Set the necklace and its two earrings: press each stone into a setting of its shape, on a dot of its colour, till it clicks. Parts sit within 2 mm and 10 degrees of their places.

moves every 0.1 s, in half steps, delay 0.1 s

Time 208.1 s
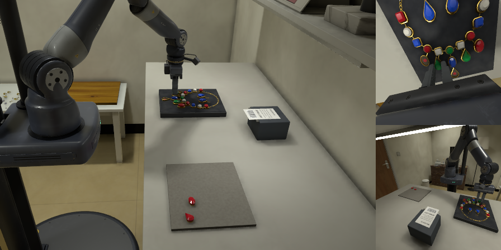C531 R492647550500600500511500401017e450530505

R499502497
R498504499
R498508499
R498510499
R498516499
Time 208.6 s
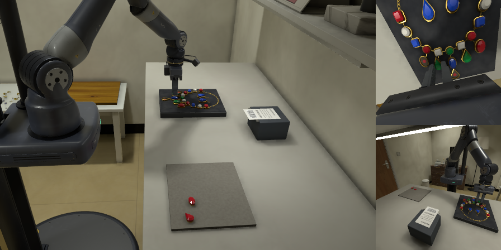C531 R492648550500600500511500401017e451530506

R498520499
R498512499
R498504499
R498498499
R498494499
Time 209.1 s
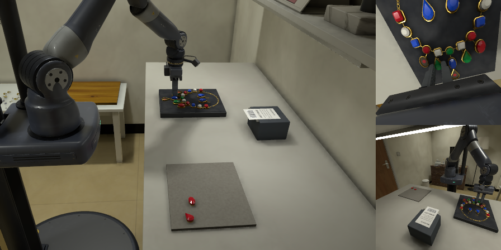C531 R492649550500600499511499401017e451530506

R498492499
hold
hold
R498494499
R498496499
R498498499
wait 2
R498498499500500500510
R498498499502500501508
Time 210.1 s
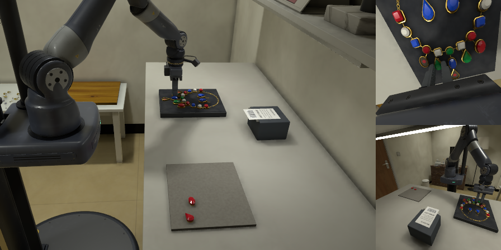C531 R492649550500600499511499401017e451530506

hold
R499498497500500500500
hold
hold
hold
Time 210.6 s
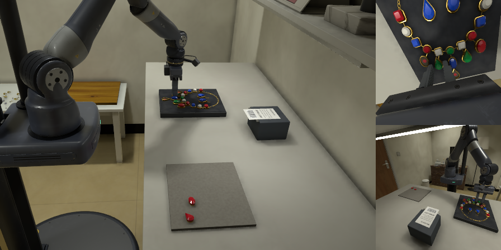C531 R492648550500600500511500401025e451530506

R499488497
R500476496
R500470489500502500500
R500470478500506500500
R503474456500512500500
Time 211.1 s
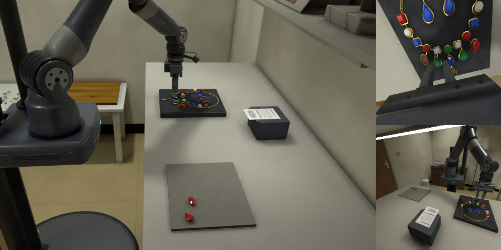C531 R492644549500600500509500400025e449528504

R506478433500518500500
R509486409500524500500
R512490388500528500500
R512496382500530500500
R509498383500530500500
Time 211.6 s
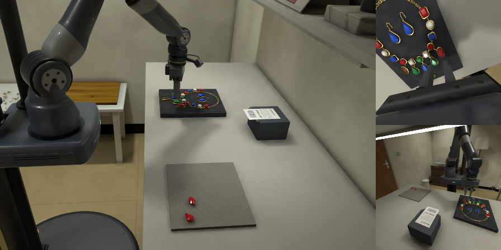C531 R495640526499600500488500401025e449520492

R509498383500530500500
R511498379498530499500
R511500379498530499500
R511500379500530500500
R513498380500532500500
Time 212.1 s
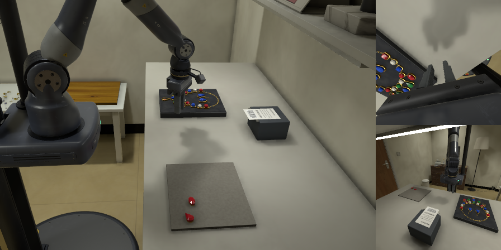C531 R498640494500600501461500408025e449514476

R513498380498532499500
R511500383498530499500
R512500382498530499500
R511498379497530501500
R510498381497530501500
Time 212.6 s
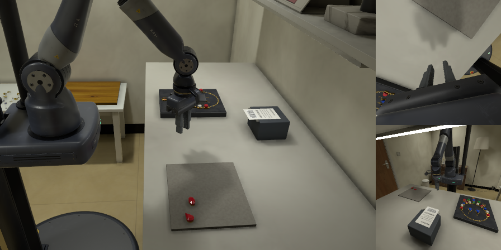C531 R501639462500600501435500424025e451512460

R512500382500530500500
R513500384500530500500
R513500380498530499500
R511500383498530499500
R511506383498530499500
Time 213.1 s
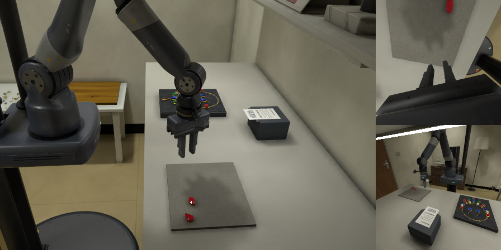C531 R504640429500600501416500446025e453514444

R512516386497530501500
R511526399497526501500
R510534413500522500500
R506532444500514500500
R502524468498508499500
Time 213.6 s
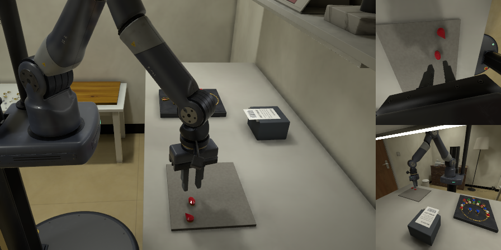C531 R507646402499600501405500468025e458522428

R500512485
hold
hold
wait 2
R499500502
R498500504
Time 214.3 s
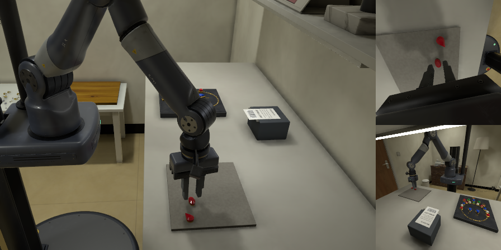C531 R508648399500600500405500470025e460525425

hold
R499498502
hold
hold
R500512500500502500500
R501526498
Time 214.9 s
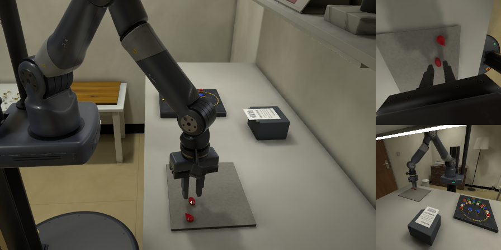C531 R508649400500600500405500470025e460525426

R501522498
R500512500
hold
hold
R497498501500500500475
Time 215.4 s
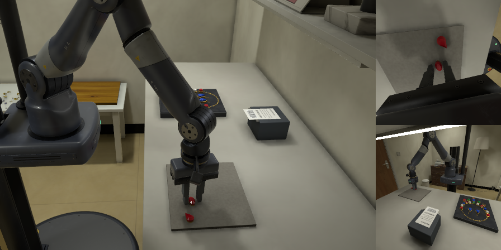C531 R508653399499600500404500471025e462528424

hold
hold
hold
hold
hold
R498482499
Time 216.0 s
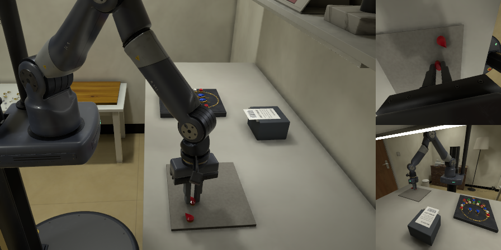C531 R508653400499600500404500471015e462527424

R497464501
R499456508
R498456521500496500500
R496462546500488500500
R493470570500482500500
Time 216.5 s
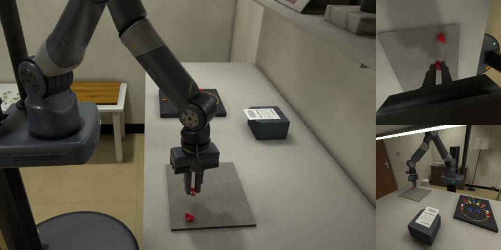C531 R508645401500600500405500470015e458523428

R492480598500476500500
R491488615500472500500
R490494624502470501500
R489496625502468501500
R488498623502470501500
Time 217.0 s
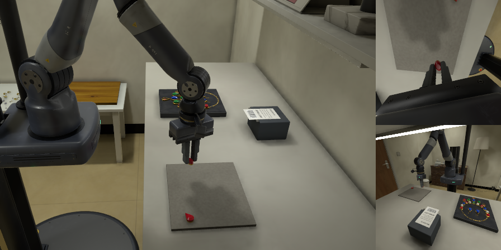C531 R506640428499600500414499448015e454515442

R490500624502470501500
R491500626501468498500
R490500624501470498500
R490500624502470501500
R490500624502470501500
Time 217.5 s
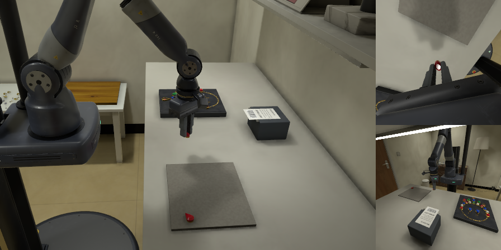C531 R503640462500600499433499426015e452513459

R490500624502468501500
R491498626502468501500
R491498622502470501500
R492500624502470501500
R490500624502470501500
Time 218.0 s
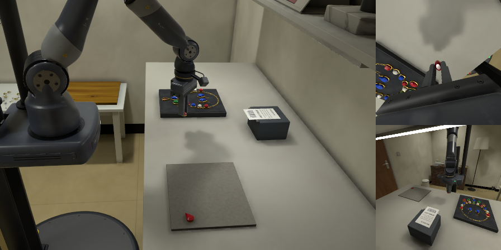C531 R501640496499600499457499410015e451515476

R492498624503470499500
R490498624503468499500
R490500624500470500500
R491502622500470500500
R492504620502470501500
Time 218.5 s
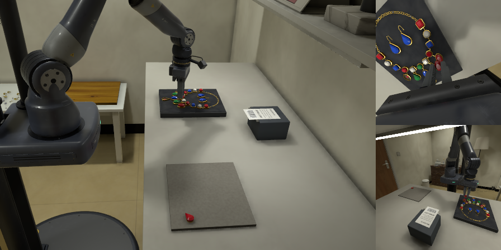C531 R498640530499600499485499401015e451522493

R491508605502474501500
R494510584503478499500
R495510559503484499500
R497508533502492501500
R498504514500496500500
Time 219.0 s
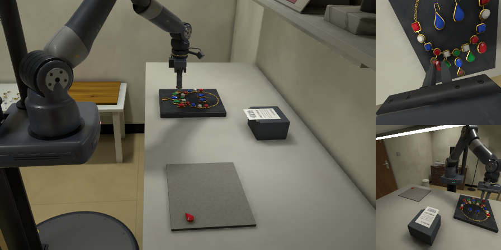C531 R496642557500600499508499400015e451532507

hold
hold
hold
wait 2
R498498495
hold
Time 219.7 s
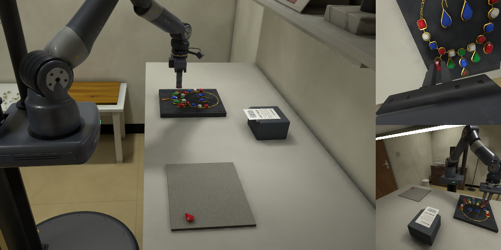C531 R496643559499600499510499400015e451533508

R500498496
hold
hold
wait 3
R498510499
R496520500503500499500
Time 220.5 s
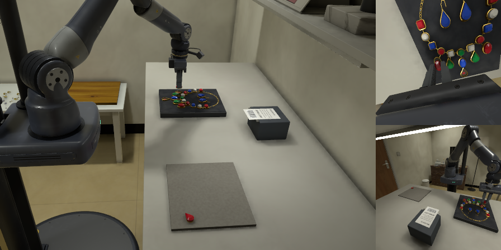C531 R496643558499600499510499400015e451533508

R496518500
R498512499
R500508500
R501504498
R499502497
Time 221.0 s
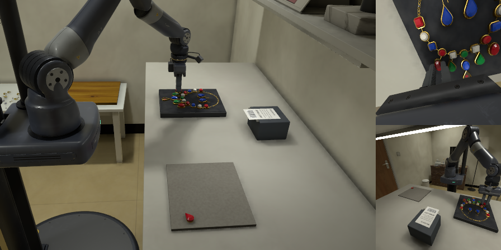C531 R496648559500600500510500400015e452535509

R499504497
R498506499
R498510499
R498516499
R499518497
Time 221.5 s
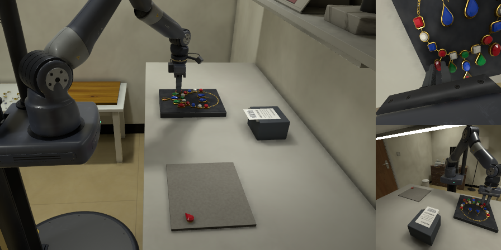C531 R496648558500600500510500400015e452535510

R498512499
R498504499
R498498499
R498492499
hold
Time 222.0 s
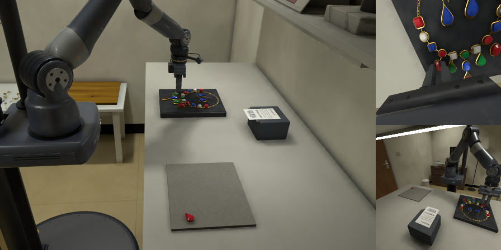C531 R496649558500600500510500400015e452535510

hold
R498494499
R498496499
hold
hold
R498498499502500501510
R498498499502500501506
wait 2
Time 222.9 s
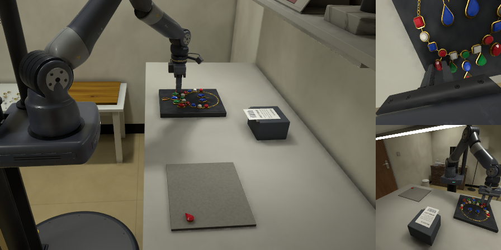C531 R496648559500600500510500400021e452535510

hold
R499498497
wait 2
R499486497
R500474496500500500506
R498470488
R498472478500502500500
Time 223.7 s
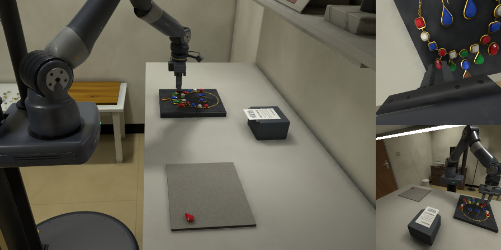C531 R496646558500600501509501400025e452534509

R501474455500508500500
R504480428500512500500
R507484399500516500500
R506490381500518500500
R506496375498520499500
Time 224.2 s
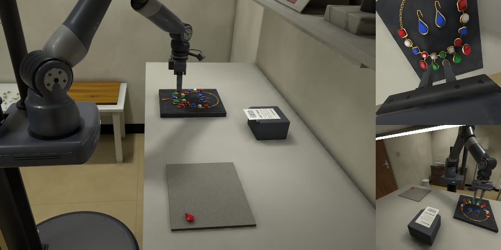C531 R497640543500600501501501400027e450525499

R507498373498520499500
R507498373500520500500
R505498372499520502500
R505500372497522501500
R507500378498520499500
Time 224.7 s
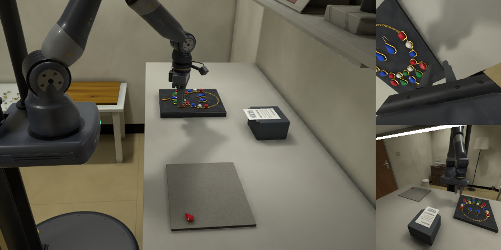C531 R499639509499600501482501402027e450516481

R507498373500520500500
R507498373500520500500
R506500375498520499500
R508500371498520499500
R509498374498520499500
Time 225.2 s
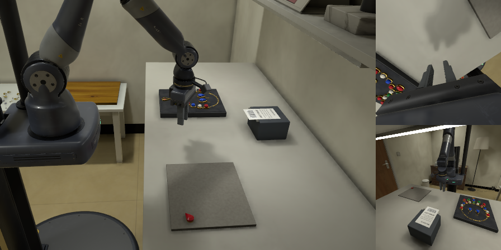C531 R501640475500600501463501407027e451513464

R508498376498520499500
R507500373498520499500
R507500373497520501500
R510498372497522501500
R509498374498522499500
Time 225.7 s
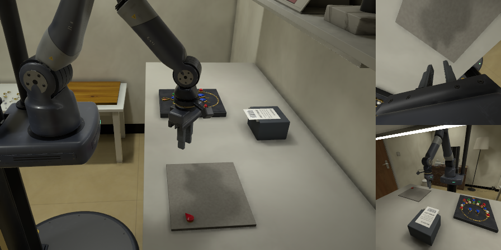C531 R503640440500600501446501416027e452513448

R507500373500520500500
R508500376500520500500
R508506376498520499500
R507516378497520501500
R507526395497516501500
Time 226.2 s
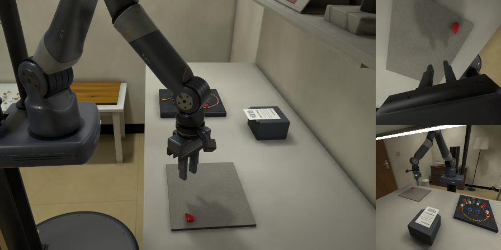C531 R505640406500600501430501428027e454518431

R505534414498514499500
R503532441498510499500
R502524464498506499500
R500512485
R501502498
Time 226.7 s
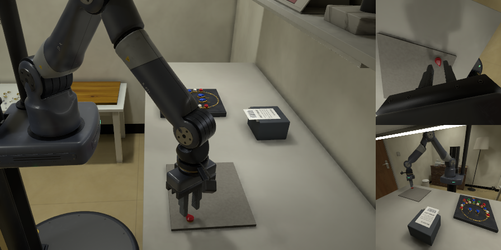C531 R506648385500600501422500437027e458528418

R499500502500500500500
hold
R499502502
R501514503
R501524503
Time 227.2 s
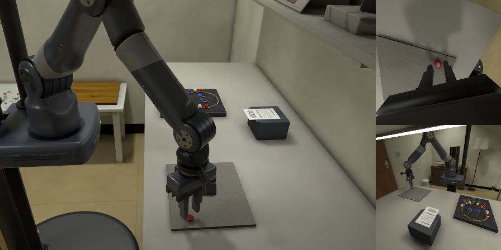C531 R506649385500600500422500437027e459528418

R501522503
R499512502500500500500
hold
hold
R500498500500500500473
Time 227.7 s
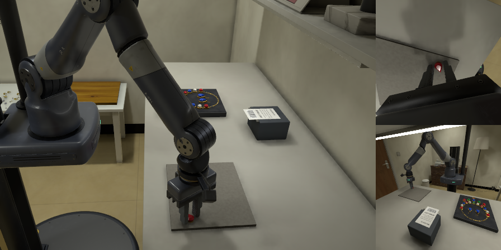C531 R506653385500600501422500437027e461531417

hold
hold
hold
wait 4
R498500504
hold
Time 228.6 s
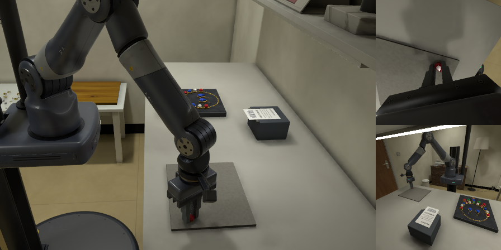C531 R507653385500600501422500437017e461531417

hold
R497500501
hold
R497496501
R497482501
R499466502500498500500
R500456506500494500500
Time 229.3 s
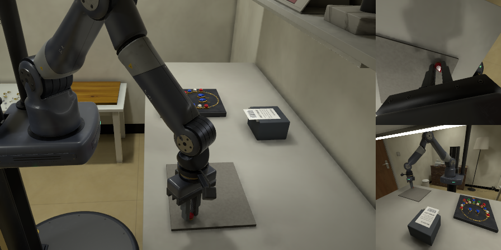C531 R506651385499600501422500437017e460530417

R498456514500490500500
R493460532500476500500
R489470552500462500500
R488480571500448500500
R487488583499436502500
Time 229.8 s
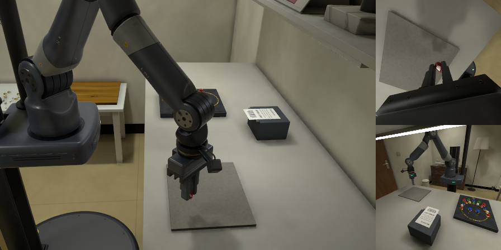C531 R505641394500600500439500420017e455522424

R486494587500432500500
R484496591500432500500
R484498591500432500500
R485500589502432501500
R484500591502432501500
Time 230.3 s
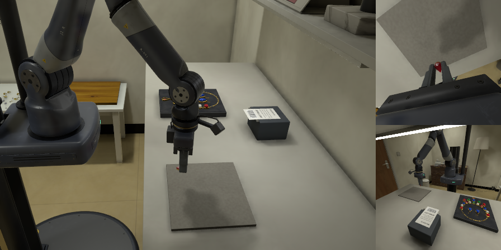C531 R501640419499600499500499400017e452515437

R487500590500432500500
R486498592500430500500
R485500589500432500500
R485500589500432500500
R484500591502432501500
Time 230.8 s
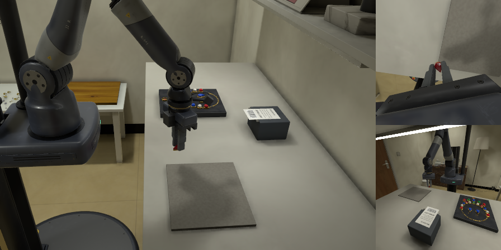C531 R497640444500600499561499421017e449512449

R485498589502434501500
R485498589500432500500
R487500590500432500500
R486500587502432501500
R484500591502430501500
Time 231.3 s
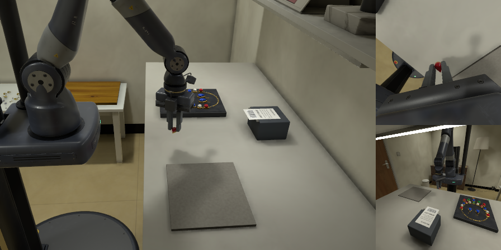C531 R494640468500600498597500474017e447510461

R484498591500432500500
R487498590500432500500
R488500588502434501500
R485500589502432501500
R485498589502430501500
